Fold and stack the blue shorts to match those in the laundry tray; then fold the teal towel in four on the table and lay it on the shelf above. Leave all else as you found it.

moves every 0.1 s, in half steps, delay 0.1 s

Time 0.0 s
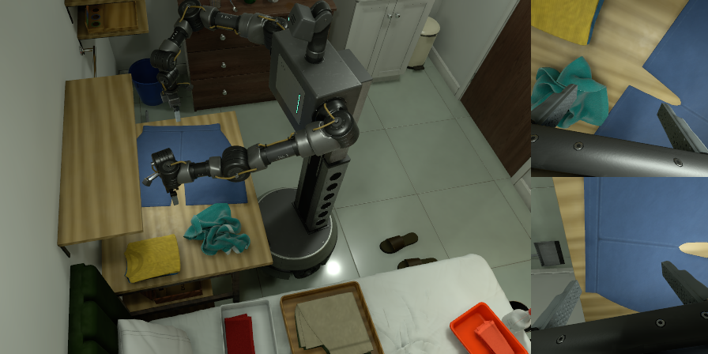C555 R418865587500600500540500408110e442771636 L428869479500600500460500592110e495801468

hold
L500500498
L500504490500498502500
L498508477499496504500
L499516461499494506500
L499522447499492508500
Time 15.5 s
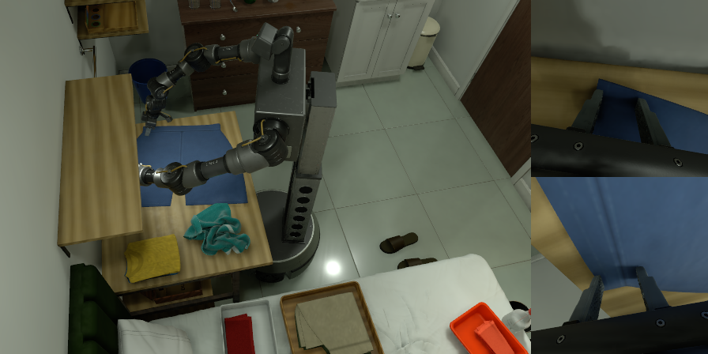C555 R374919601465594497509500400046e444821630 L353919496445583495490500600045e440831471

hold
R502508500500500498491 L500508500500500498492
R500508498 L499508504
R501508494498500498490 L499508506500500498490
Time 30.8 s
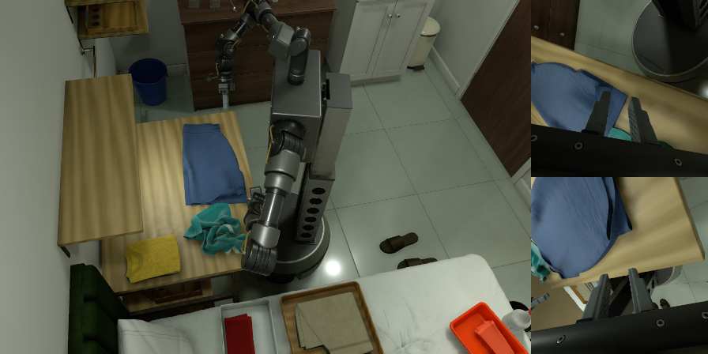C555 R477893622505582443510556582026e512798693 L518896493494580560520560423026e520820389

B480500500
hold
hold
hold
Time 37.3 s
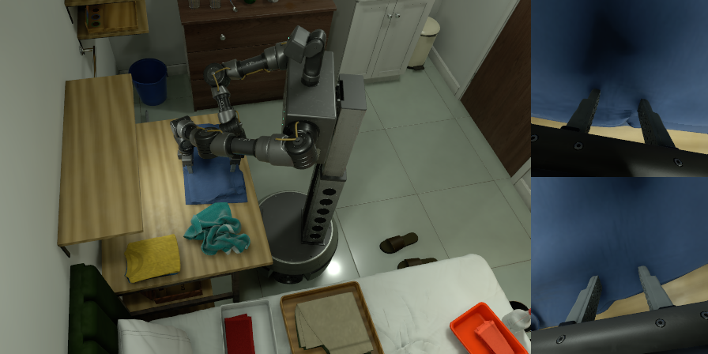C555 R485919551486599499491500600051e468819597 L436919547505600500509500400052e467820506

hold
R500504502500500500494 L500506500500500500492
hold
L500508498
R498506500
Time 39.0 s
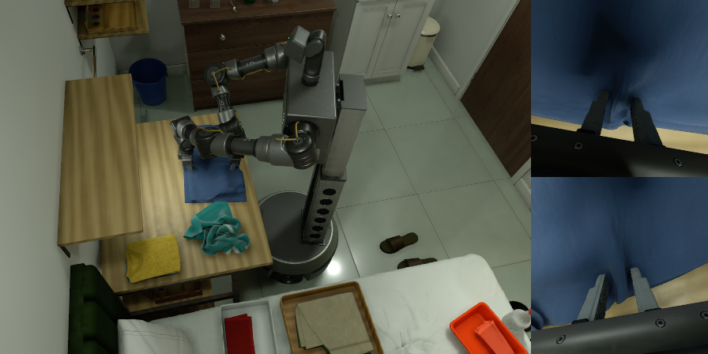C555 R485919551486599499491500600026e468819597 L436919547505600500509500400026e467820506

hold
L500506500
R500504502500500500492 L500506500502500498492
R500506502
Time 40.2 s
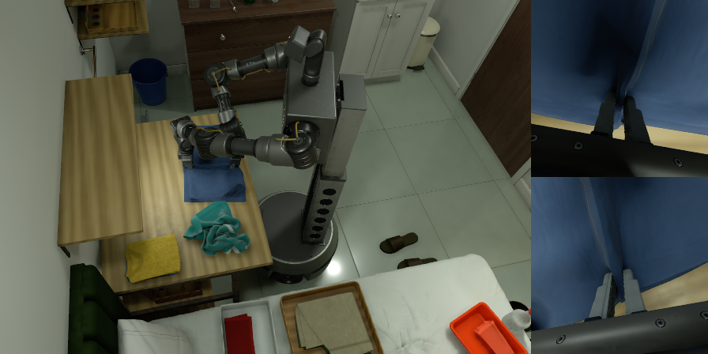C555 R485919551486599499490500600010e468819597 L436919547505600501509500400009e466820506

R500506502
hold
R500504502500500498495 L500508498500500498495
R500506502
L500506500
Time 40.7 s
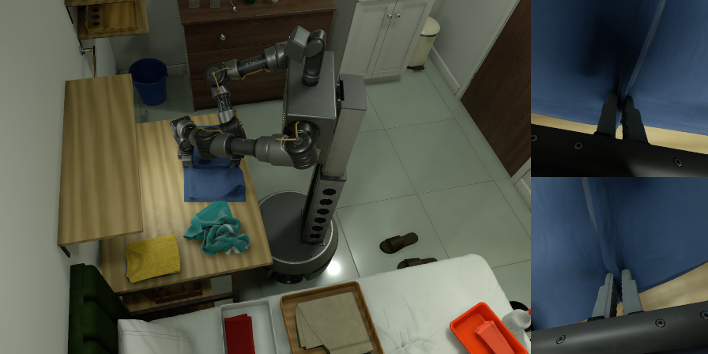C555 R485919551486599499491500600009e468819597 L436919547505600501509501400008e466820506

R500506502500500500500
hold
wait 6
R500494502 L500496500
R500482502 L500484500
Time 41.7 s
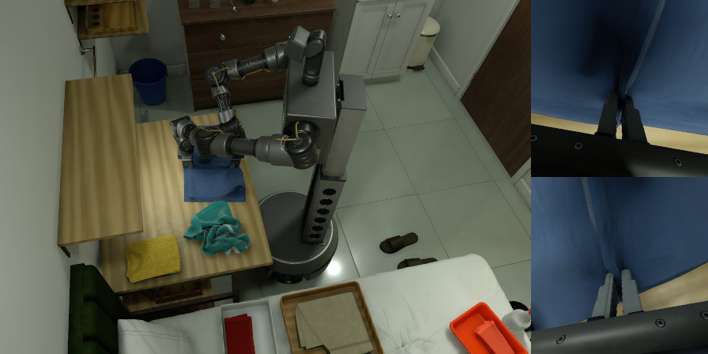C555 R485918551486599499491500600009e467818597 L436919547506600501509500400008e466819506

R498466500 L498468500
R500454500 L498454500
R500450500 L500448500500498502500
R502450500 L500448498
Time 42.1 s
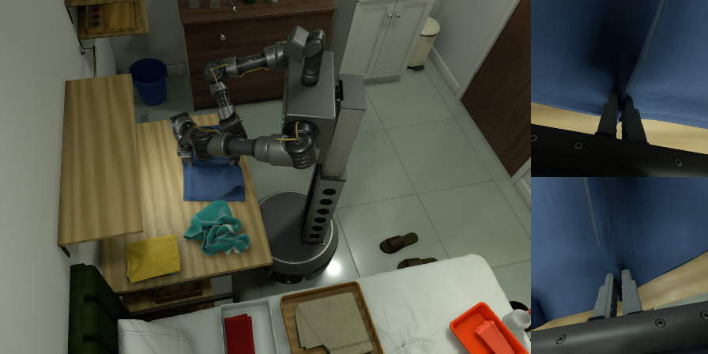C555 R485912551486599499491500600008e466814597 L436912547505600501509500400008e464816503

R500450500 L500450500
R500450500 L498450500e485460493
R500450500 L500450500e487454492
R500450498 L500448500e487456496
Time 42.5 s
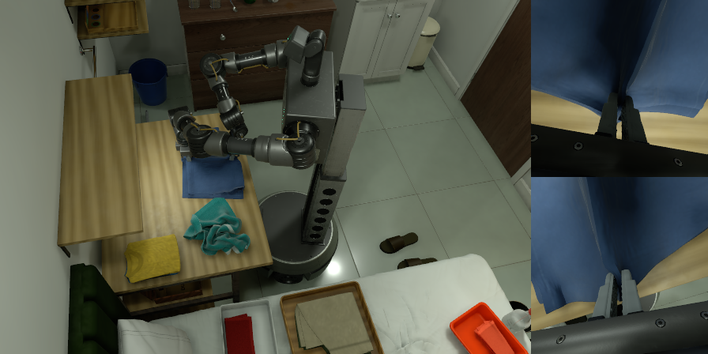C555 R484900551486599499491500600008e464804597 L436900547505600501509500400008e460806498

R502450498e494440487 L500448500e489456492
R502452500e495430481 L500452500e490454498
R500460500e496442487 L500462498e492462499
R500472500 L500472500e496472499
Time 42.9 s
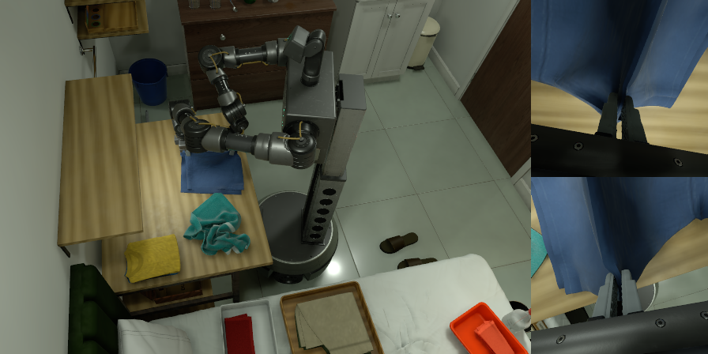C555 R484891551486599499491500600008e463795595 L436892547505600501509500400008e459799497

L500484500e498484500
R500496500
hold
hold
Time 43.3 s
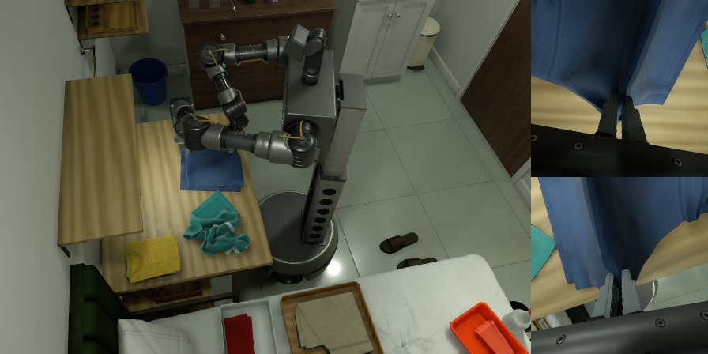C555 R484889551486599499491500600008e463790594 L436889547505600501510500400008e458795497

hold
L500500500498500500500
Re500500500 L500498500e501498504
R500492502e500492500 L502490500e500490500
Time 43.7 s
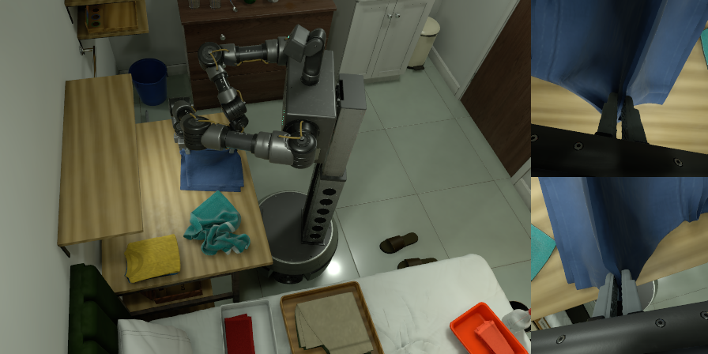C555 R484889551486599499491500600008e463790594 L435889547505600500510500400008e458795497

R500476500e500476500 L502476500e501478496
R500460500e500460500 L500460500e500464500
R502452500e500454500 L500452500e500458498
R502464500e500466500 L502464500e500468498
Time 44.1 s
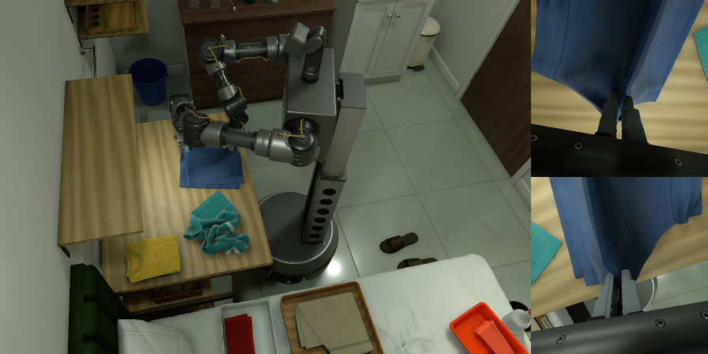C555 R484883551486599499491500600008e463786594 L435883547505600500510499400008e458791497

R502474500e500474500 L500474500e500474498
R500486500 L500486500e502478502
R500480500e500480500 L500478500e502478500
R500468500e502470502 L500468498e500472498
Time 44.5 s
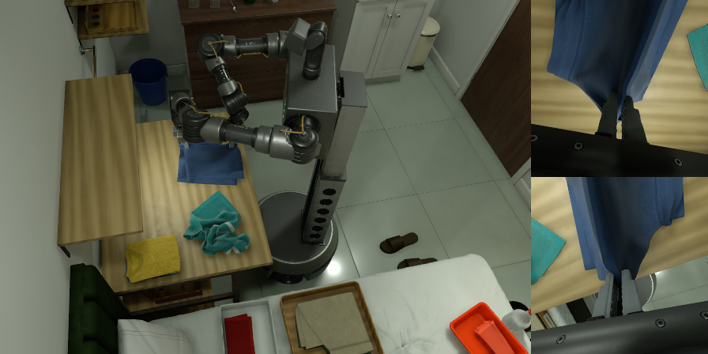C555 R484878551486599499491500600008e463780594 L435878547505600500510499400008e458785497

R502464500e500466500 L500462498e500466498
R502464500e502464500 L502462500e500464500
R502470500e500470500 L502468500e500468500
R500472500e500474500 L500472500e502472498
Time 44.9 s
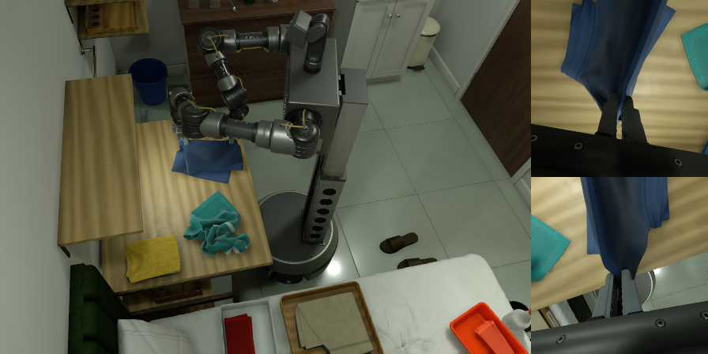C555 R485870551486599499491500600008e463772594 L436870547505600500510499400008e458777497

R500468500e500470500 L500468500e502466500
R500466500e500466498 L500466500e502462502
R502474500e502472500 L500474500e502470502
Le502486502
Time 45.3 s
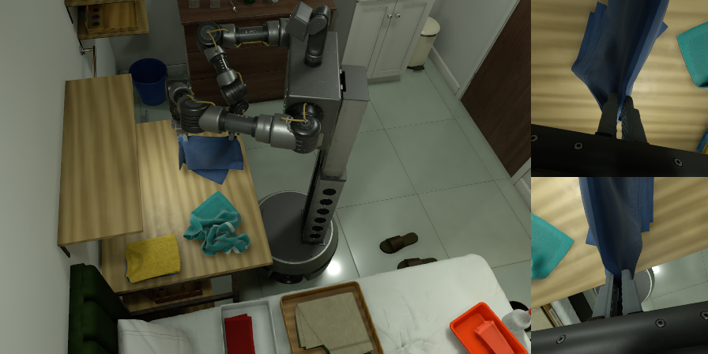C555 R484864551486599499491500600008e463767594 L436865547505600500510499400008e458772497

hold
hold
hold
R500498498
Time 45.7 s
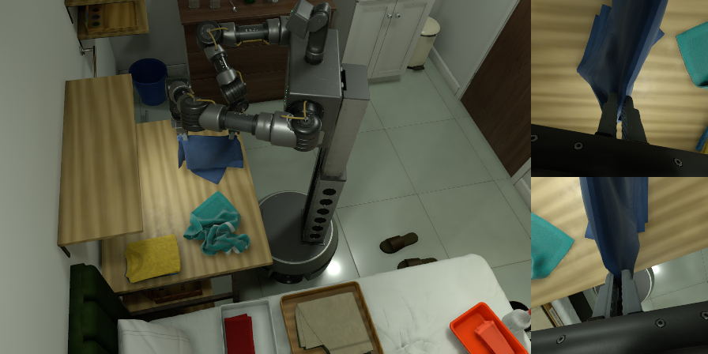C555 R484864551486599499491500600008e463765594 L435864547505600500510499400008e458770498

hold
hold
hold
R500484500 L500484500
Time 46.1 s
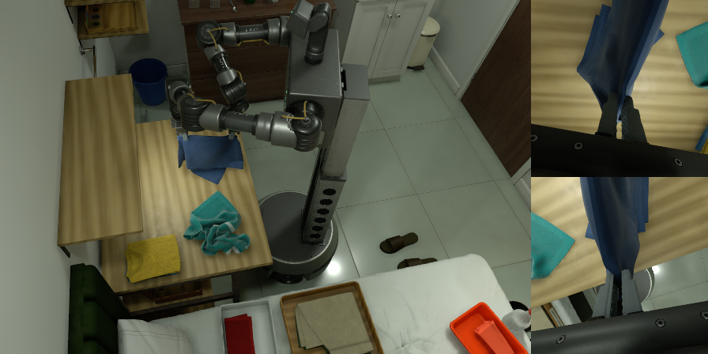C555 R485864551486599499491500600008e463765594 L436864547505600500510499400008e458770498

R502468502500498500500 L500466498502498500500e494470489
R501450504500496500500 L503446496502496500500e493450484
R503440505500494500500 L503436494500494500500e494446487
R501434504502492500500e506426503 L503432492500492500500e495446485
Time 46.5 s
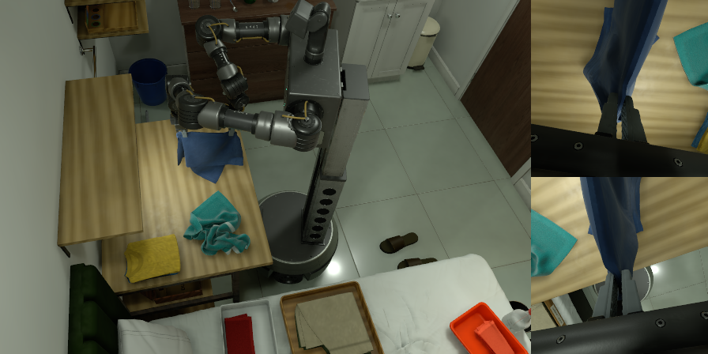C555 R484857551486599498489500599008e463760595 L435857546505600501511500401008e458765496

R499438508502488500500e511416498 L502436490502488500500e498444475
R496450509504482501500e509430504 L504450487504482501500e499456469
R494460511506478499500e508450510 L503458484506476501500
R491468515508476499500 L504466480506474501500
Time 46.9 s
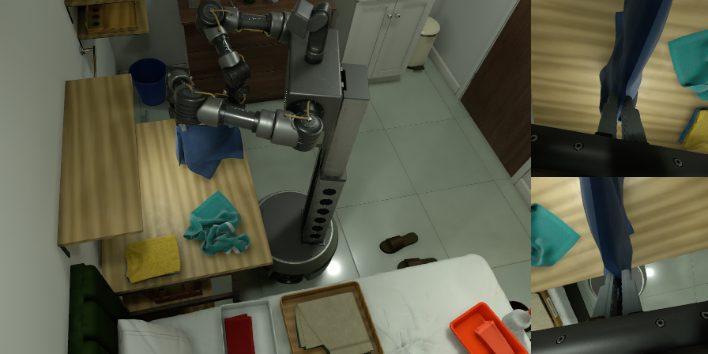C555 R484844553486599499477497597008e465743596 L436844544503600503524503403008e457754489

R487470518508474499500 L502468478506472501500
R484472520506474501500 L504472476506472501500
R484474521506474501500 L505474474508474503500
R484476521508474501500 L505476472508474503500
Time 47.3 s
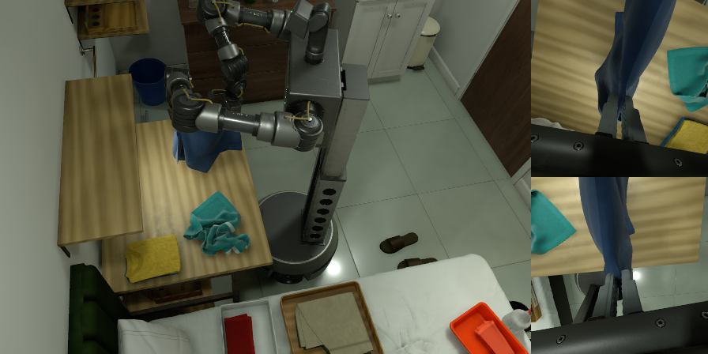C555 R481839557486599501461493592008e465738599 L436839539501600508540507409008e456752481

R484480521508474501500 L505478470506472501500
R482482519508474501500 L507482471506472501500
R482486519508474499500 L507484475506474503500
R483488517508474501500 L506488477506474503500
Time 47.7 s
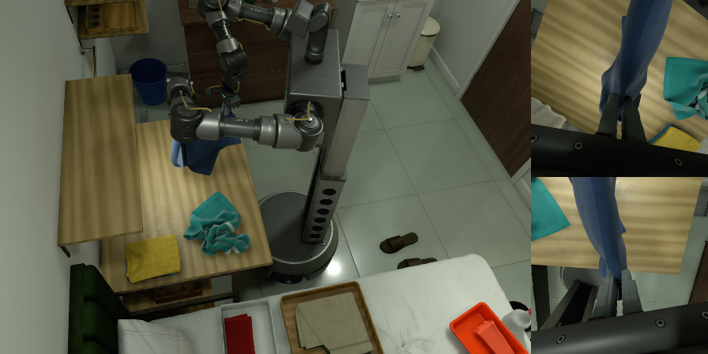C555 R478835561485599504445488583008e466734604 L438835534497599512556512418007e456751470

R483490515508474503500 L506490479505472505500e506486467
R483492515507474505500 L509492483505472507500e507476473
R481492513507476507500 L509492483503474509500e506478479
R481494513507476507500 L511492484503474509500e505488483
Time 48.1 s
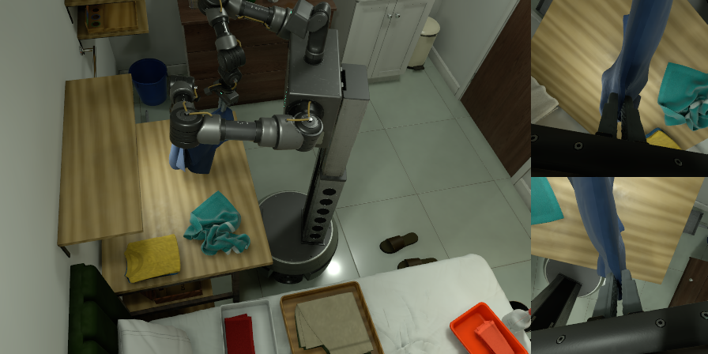C555 R474833564481598506431483570008e467732606 L439833529490598515570517431007e457749463

R482494511507476507500 L511492486503474509500
R480494511507474507500 L511494486503474509500
R478492510507474507500 L513494486503474509500
R478494510507476507500 L515494486503474509500
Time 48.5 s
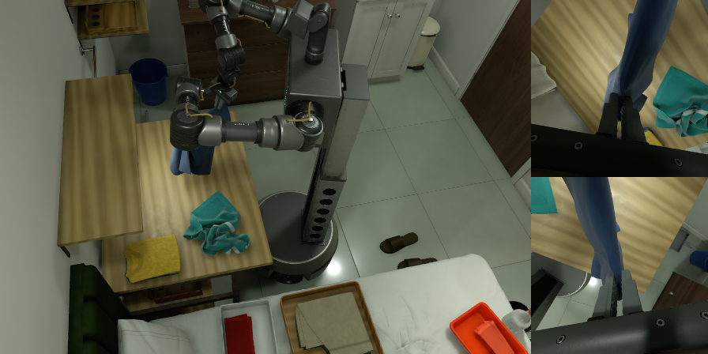C555 R469832567475596507419475554008e468731607 L441832526480597513581524447007e458747459

R478494508506476509500 L516492489503474509500
R478496508506476509500 L518494489503474509500e503478507
R478496508507476507500 L518494489503474509500e504468513
R479496506507476507500 L518496489502474511500e503470519
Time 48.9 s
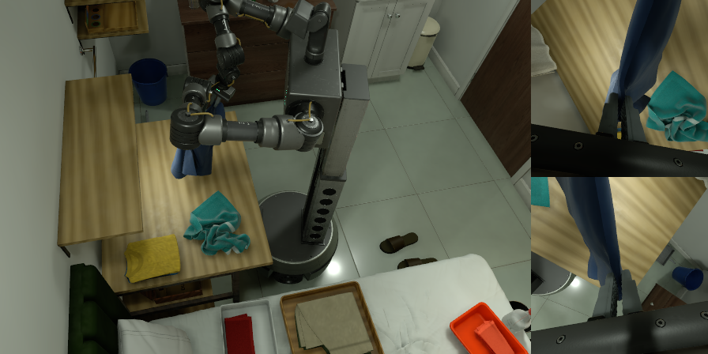C555 R465831569468594507413468538008e468730609 L445831523472595511588530463007e459743460

R477496506505474507500 L519496493502474511500e502470525
R477496504505474507500 L521496494503474509500e504464535
R477496504507476507500 L523496494503474509500e503466537
R477496504507476507500 L523496494503474509500e506464546
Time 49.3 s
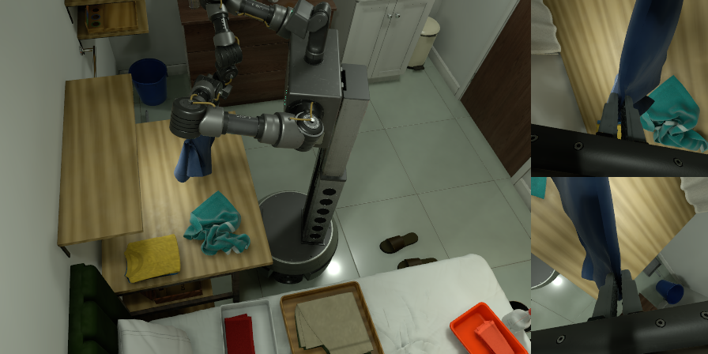C555 R460830570462593504410462520008e468731611 L449831522464593507591537481007e460737466

R475496504507476507500 L523496494503474509500e507462552
R481498503505480507500 L519496495503480507500e508472546
R487500502503486505500 L514498499501486504500
R494500501 L507500497500492502500
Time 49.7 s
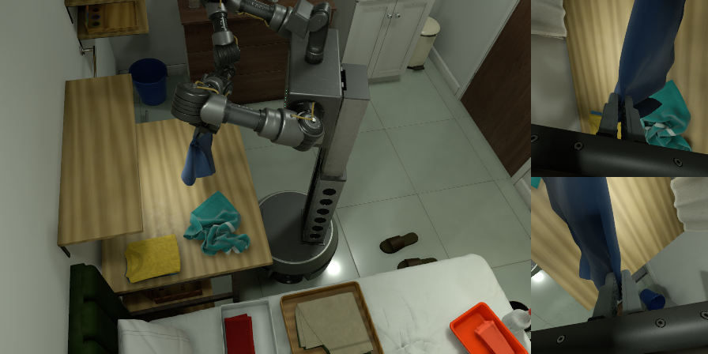C555 R456830570458591502410458506008e468732614 L453830521458591503591542494006e461731475

R496498499 L502498498
hold
hold
hold
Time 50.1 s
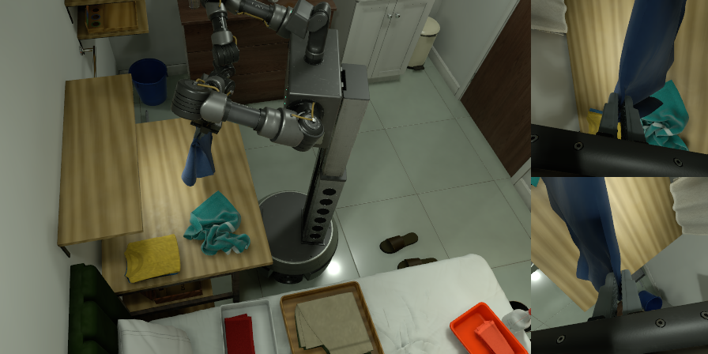C555 R455830570458591502409458505008e468732614 L453830521458591502591542496006e461731476

hold
hold
hold
hold
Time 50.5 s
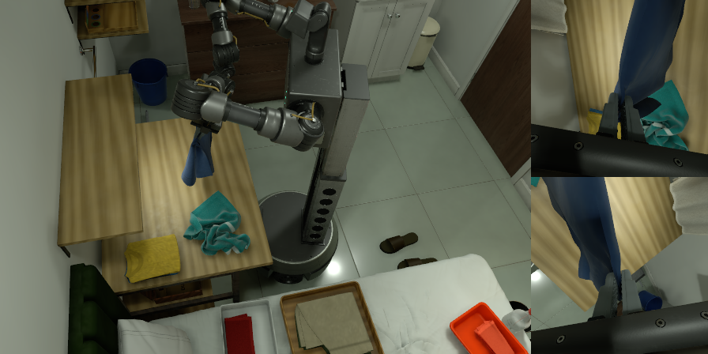C555 R455830570458591502410458505008e468732614 L453830521458591502591542495006e461731476

hold
hold
hold
hold
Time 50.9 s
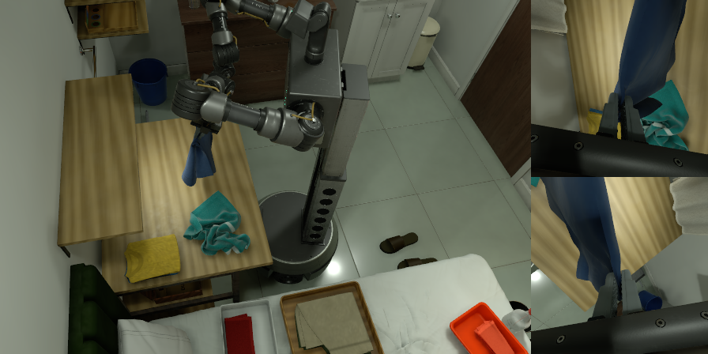C555 R455830570458591502410458505008e468732614 L453830521458591502591542495006e461731476

hold
hold
hold
hold
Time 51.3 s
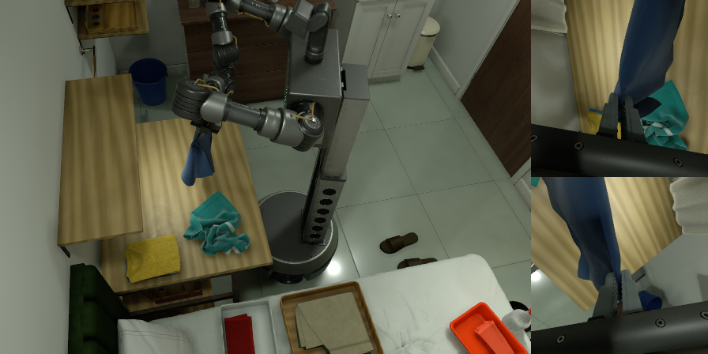C555 R455830570458591502410458505008e468732614 L453830521458591502591542495006e461731476

hold
hold
hold
hold
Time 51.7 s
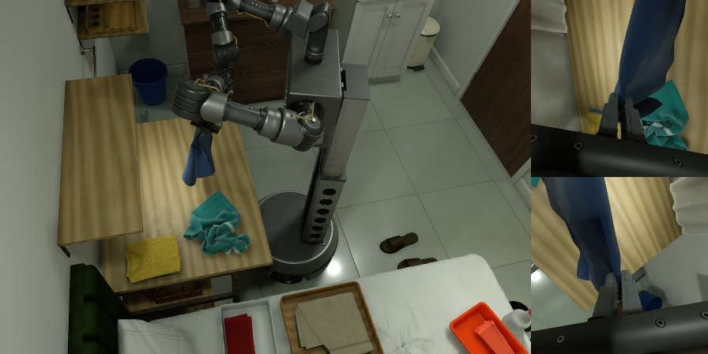C555 R455830570458591502410458505008e468732614 L453830521458591502591542495006e461731476

hold
hold
hold
hold
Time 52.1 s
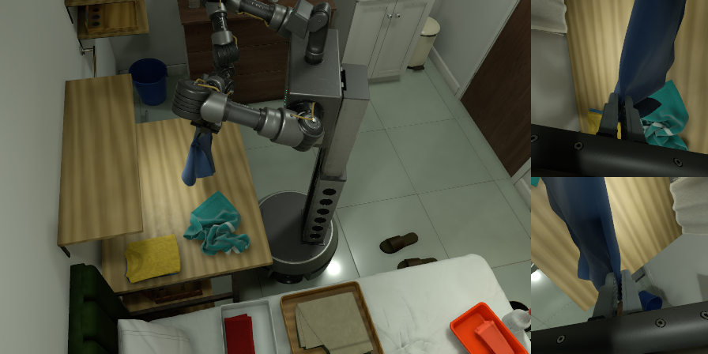C555 R455830570458591502410458505008e468732614 L453830521458591502591542495006e461731476

hold
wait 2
B500500502
B500500506
B500500512
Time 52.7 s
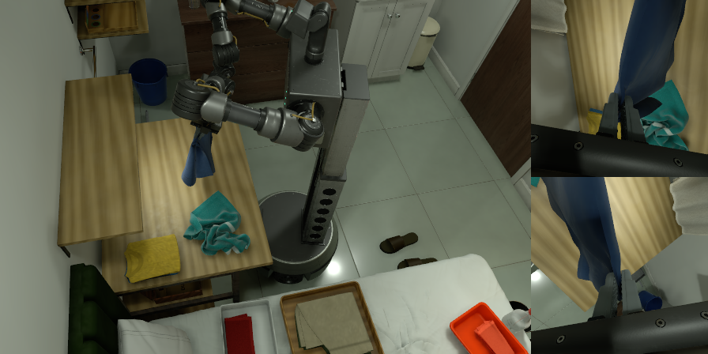C555 R455830570458591502409458504008e467732614 L453830520458591502591542496006e461731475

B500500518
B500500525
R501498496 B500500531
B500500536
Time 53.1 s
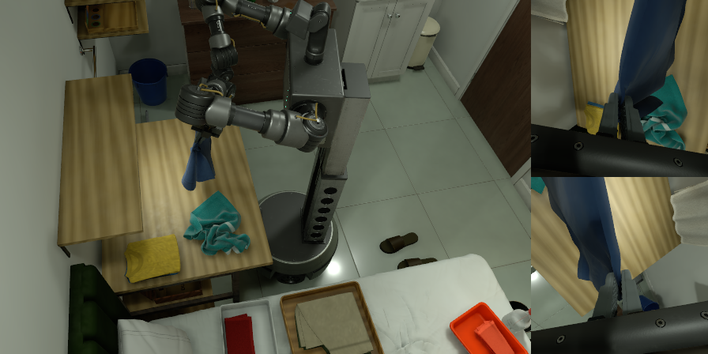C555 R453830563458591499409458499008e464732609 L454830514458591499591542501006e464731470

L500498498 B500500541
B500500547
B500500552
L503500496 B500500556
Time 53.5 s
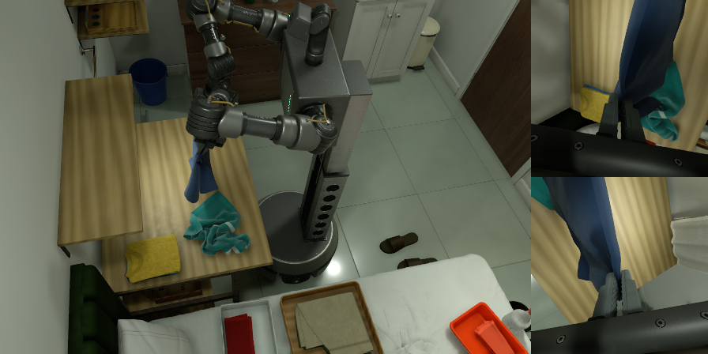C555 R451830545458591493410458486008e454732591 L459830496459591493590542514006e477731454

R502500498 B500500562
B500500565
B500500569
B500500572
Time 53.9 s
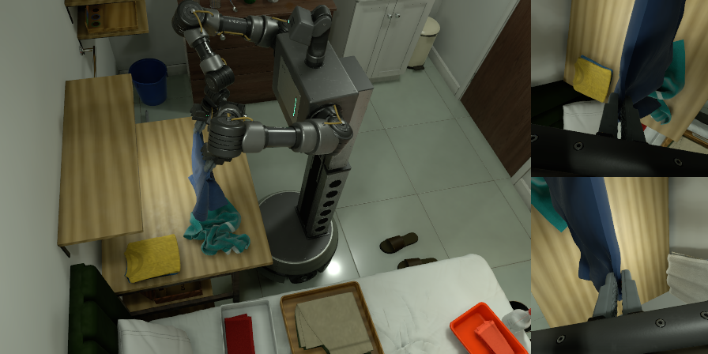C555 R452830525460591486414458471008e448732573 L468830478460591487586542529006e490731441

L502498500500498502500 B500500576
B500500579
B500500581
R502498498 L502498498500500500500 B500500583
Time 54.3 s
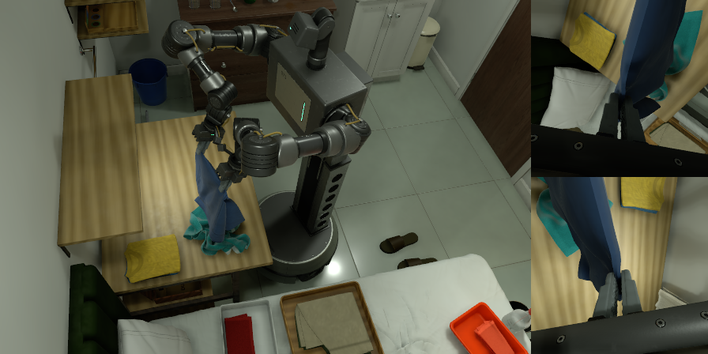C555 R459830498464591478423458452008e444732545 L485830456464591477576542549006e514731426

B500500584
B500500587
B500500587
B500500588
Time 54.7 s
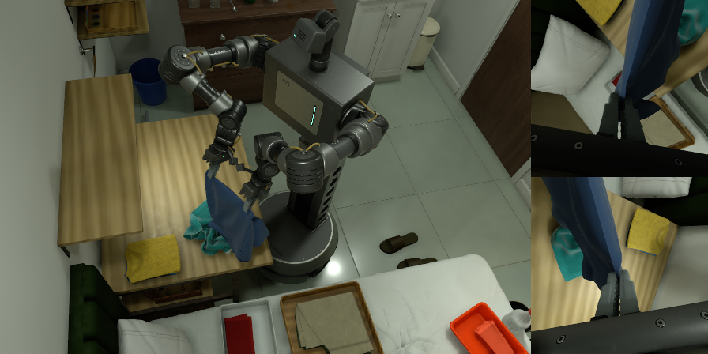C555 R473830471471591469437458434004e447732513 L509830437471591469562542566006e544731415

B500500586
R500498502500498502500 B500500585
B500500585
B500500585
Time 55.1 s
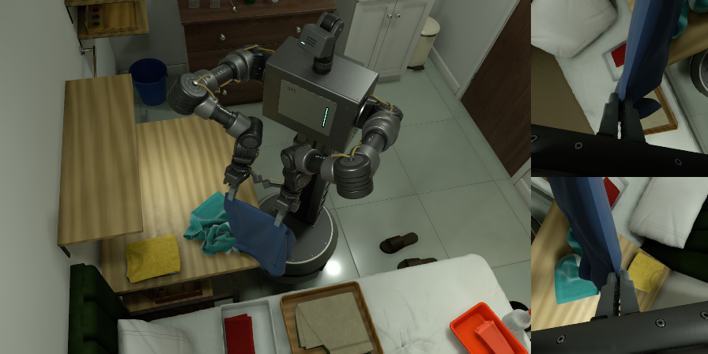C555 R494830448480590463457457420004e458732482 L537830424480591463543542580006e577731412

B500500582
B500500580
L500498502 B500500577
B500500573
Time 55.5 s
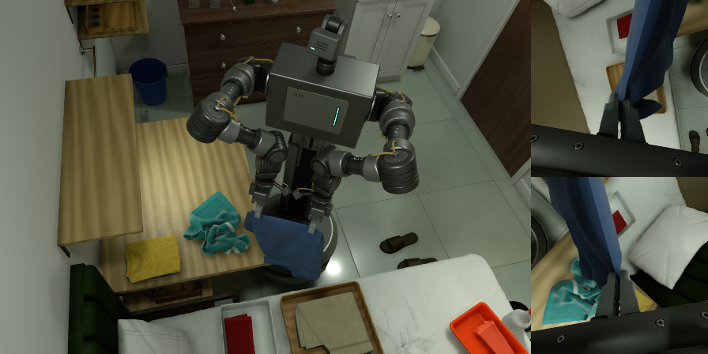C555 R518830432489590459478457412004e475732456 L566830420489591459522542588006e608731417

B500500570
B500500567
B500500563
R500500502 B500500558
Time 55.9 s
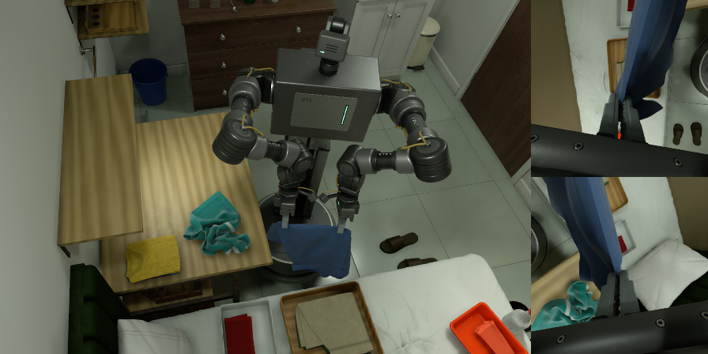C555 R544830423499590457498457410004e500732434 L594830422499591458502542591005e638731431

B500500553
L498498502 B500500549
B500500543
B500500538
